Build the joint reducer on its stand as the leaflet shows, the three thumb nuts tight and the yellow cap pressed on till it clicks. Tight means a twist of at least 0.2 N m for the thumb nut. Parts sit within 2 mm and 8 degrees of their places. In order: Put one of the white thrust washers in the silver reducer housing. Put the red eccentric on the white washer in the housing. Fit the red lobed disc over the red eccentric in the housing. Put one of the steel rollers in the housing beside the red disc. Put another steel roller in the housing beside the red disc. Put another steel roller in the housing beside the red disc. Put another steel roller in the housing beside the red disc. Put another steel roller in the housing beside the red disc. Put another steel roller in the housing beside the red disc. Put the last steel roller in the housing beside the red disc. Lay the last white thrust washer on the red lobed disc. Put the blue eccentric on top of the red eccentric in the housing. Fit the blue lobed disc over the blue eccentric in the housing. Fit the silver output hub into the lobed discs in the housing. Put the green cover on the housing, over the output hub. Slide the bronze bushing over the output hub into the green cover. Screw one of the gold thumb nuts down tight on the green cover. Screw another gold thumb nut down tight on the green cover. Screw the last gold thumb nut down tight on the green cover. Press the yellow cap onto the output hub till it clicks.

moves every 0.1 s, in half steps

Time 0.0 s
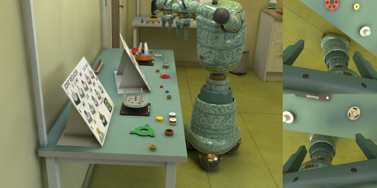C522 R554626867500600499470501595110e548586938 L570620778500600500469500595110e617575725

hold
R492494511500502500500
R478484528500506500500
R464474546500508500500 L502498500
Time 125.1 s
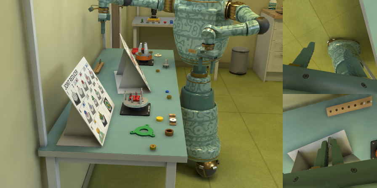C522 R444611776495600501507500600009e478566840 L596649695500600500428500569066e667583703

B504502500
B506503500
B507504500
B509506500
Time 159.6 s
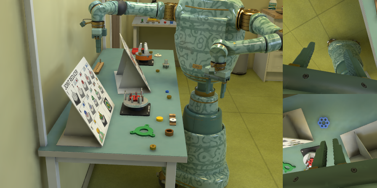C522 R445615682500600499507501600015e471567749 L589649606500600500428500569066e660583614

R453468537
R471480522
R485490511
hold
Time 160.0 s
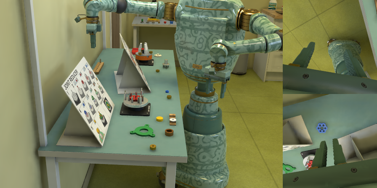C522 R439611687500600500507500600015e471565751 L589649606500600500428500569066e660583614

hold
hold
B499499500
B495497500
B489494500
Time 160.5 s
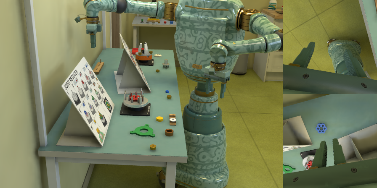C522 R439612688500600500507500600015e471565752 L589649608500600500428500569066e660583615

B482490500
B477487500
B471484500
B466481500
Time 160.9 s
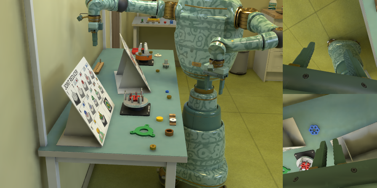C522 R441612700500600500507500600015e472565763 L590649620500600500428500569066e661583626

B462479500
B458476499
B454474499
B452473500
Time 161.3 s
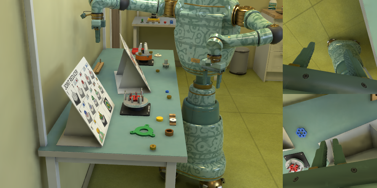C522 R442612722500600500507500600015e474565783 L592649641500600500428500569066e662583646

B450472500
B448471499
B447470499
B449471500
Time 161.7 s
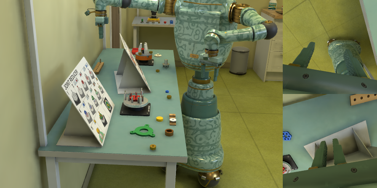C522 R445611747500600500507500600015e476565809 L594648667500600500428500569066e665583671

B449471500
B451472499
B453474499
B456476500
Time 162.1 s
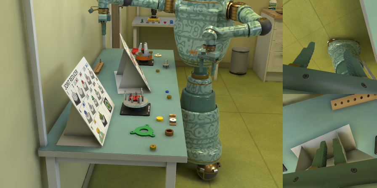C522 R447611771500600500508500600015e478565833 L596649690500600500428500570066e667583694

B459477500
B464480500
B469483500
B475486499
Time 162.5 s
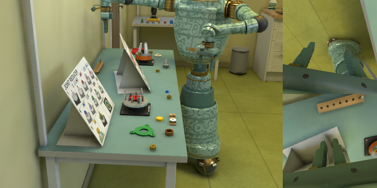C522 R448611787500600500508500600015e480565850 L598648707500600500428500570066e668583712

B480488499
B486492500
B492496500
hold
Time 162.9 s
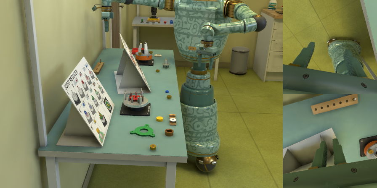C522 R449611794500600500508500600015e481565858 L598648713500600500428500570066e669583719

hold
hold
hold
hold
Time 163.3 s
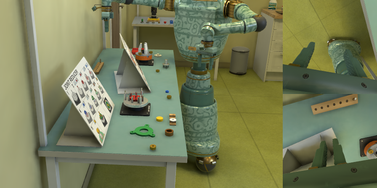C522 R449611793500600500508500600015e481565858 L598649712500600500428500570066e669583720

hold
hold
R495520515500500500507
R487544534
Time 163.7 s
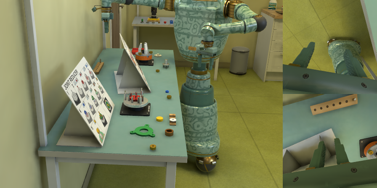C522 R448614795500600500508500600022e481566859 L598649712500600500428500570066e669583720

R478574557500500502500
R473596572499500504500
R469606579499500504500
R469610581
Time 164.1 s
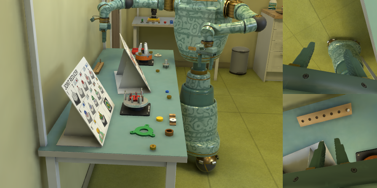C522 R442635810498600500508500600022e480574871 L598649712500600500428500570066e669583719

R469610581501500504500
R469606577
R473596568
R481582553500500502500
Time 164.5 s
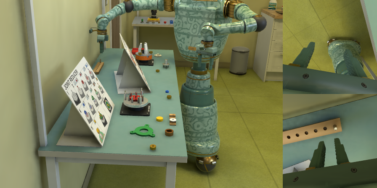C522 R435657825496600501508500600022e481582878 L598649712500600500428500570066e669583719

R487558534
R494538519500500502500
R499516506
hold
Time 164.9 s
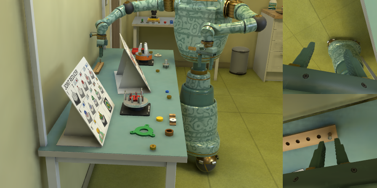C522 R434664828495600500508500600022e482585879 L598649712500600500428500570066e669583719

hold
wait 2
R495518503
R493534505
R495538503
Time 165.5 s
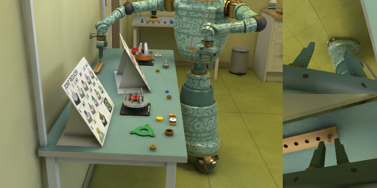C522 R433668829495600500508500600022e482586878 L598649712500600500428500570066e669583719

R498528500
R500514500
R502504502
hold
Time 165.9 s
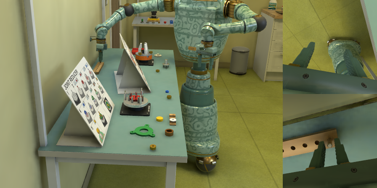C522 R433672829495600500508500600022e482588876 L598649712500600500428500570066e669583719

hold
R500498500500500500478
hold
hold
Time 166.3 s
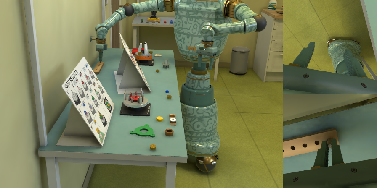C522 R433672829495600500508500600009e482588876 L598649712500600500428500570066e669583719

hold
R500496500
R500476500
R503452496
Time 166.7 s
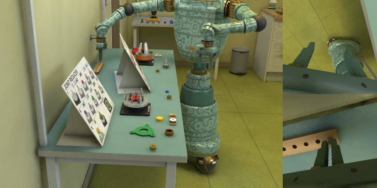C522 R433669829495600500508500600009e482587877 L598649712500600500428500570066e669583719

R508424479
R515402456
R519392439
R523392429
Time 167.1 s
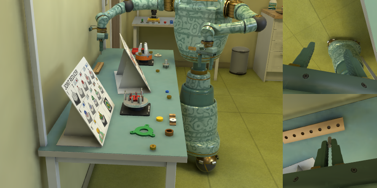C522 R436648819495600500508500600009e481581877 L598649712500600500428500570066e669583719

R526390424500498500500
R527392422
R524396425
R523398427
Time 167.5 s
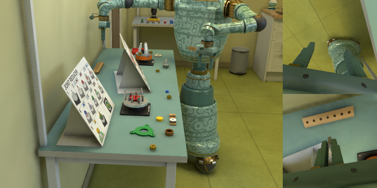C522 R441626803495600500507500600009e480573868 L598649712500600500428500570066e669583719

R521412439
R517428450
R511450466
R507468477
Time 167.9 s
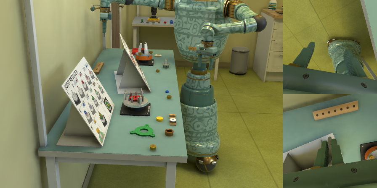C522 R445612794495600500507500600009e481566858 L598649712500600500428500570066e669583719

R504484491
hold
hold
R500500500
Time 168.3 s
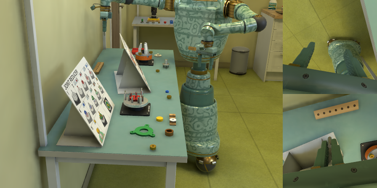C522 R445611793495600500507500600009e481565857 L598649712500600500428500570066e669583719

hold
hold
B501500500
B502501500
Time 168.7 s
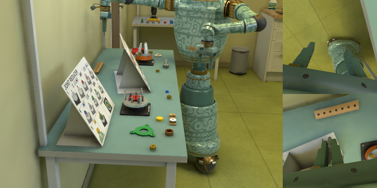C522 R445611793495600500507500600009e481565856 L598649712500600500428500570066e669583719

B504503500
B506504500
B508505500
B510505500
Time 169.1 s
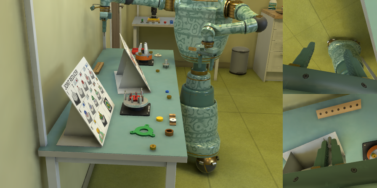C522 R445611789495600500507500600009e481565854 L598649709500600500428500570066e669583717

B512506500
B514508500
B515509500
B516509500
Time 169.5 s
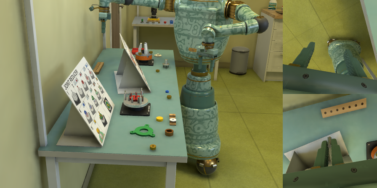C522 R444611782495600500507500600009e480565847 L597649702500600500428500570066e668583710

B518510500
B520511500
B521512500
B522513500
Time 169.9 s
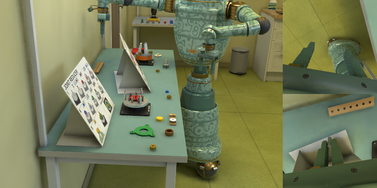C522 R443611773495600500507500600009e479565838 L596649692500600500428500570066e667583701

B523513500
B524514500
B525514500
B525514500
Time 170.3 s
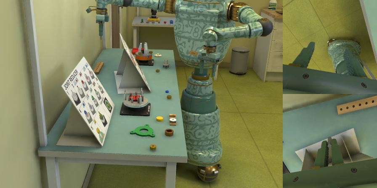C522 R442611761495600500507500600009e478565826 L595649680500600500428500570066e666583689

B526515500
B527516500
B528516500
B528516500
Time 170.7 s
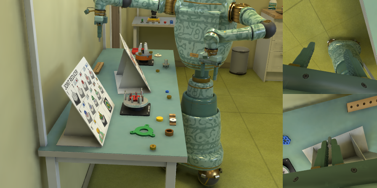C522 R441611747495600500507500600009e477565813 L594649667500600500428500570066e665583676

B528516500
B528516500
B528516500
B527515500
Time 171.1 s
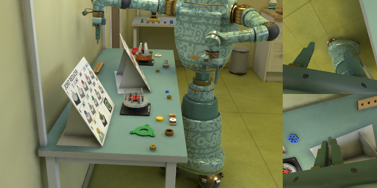C522 R440611734495600500507500600009e476565799 L593649653500600500428500570066e664583662

B527515500
B526515500
B526515500
B525514500
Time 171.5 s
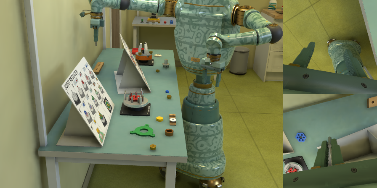C522 R439611721495600500507500600009e475565786 L592649640500600500428500570066e663583649

B524514500
B524514500
B522513500
B521512500
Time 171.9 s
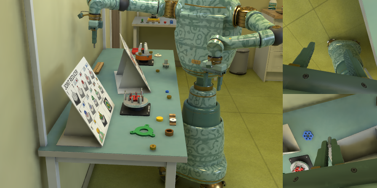C522 R438611710495600500507500600009e474565775 L591649629500600500428500570066e662583638

B520511500
B519510500
B516509500
B515509500
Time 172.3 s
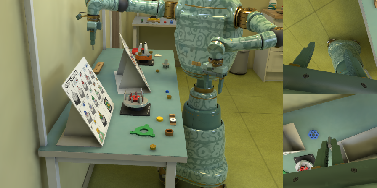C522 R437611701495600500507500600009e473565766 L590649620500600500428500570066e661583629

B514508500
B512507500
B510506500
B509505500
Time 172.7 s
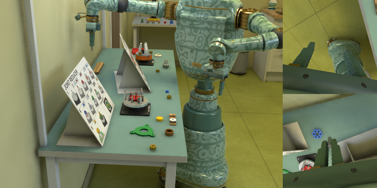C522 R436611695495600500507500600009e472565760 L589649615500600500428500570066e660583623

B507504500
B505503500
hold
hold
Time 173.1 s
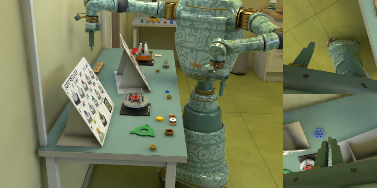C522 R436611693495600500507500600009e472565757 L589649613500600500428500570066e660583620

hold
R519508488500508500500
R543522468500516500500
R570536449500526500500
